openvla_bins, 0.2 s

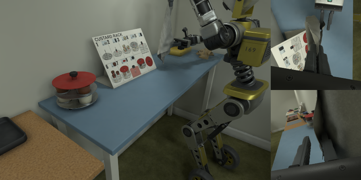R 237 -298 1180, -83 26 -50, -56 -38 73, 23. L 215 -526 1104, 1 89 46, 46 41 -79, 2. Base. Camera 463, 0 -89 -46

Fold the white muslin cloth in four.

128 128 128 128 128 128 1 128 128 128 128 128 128 1 128 128 128
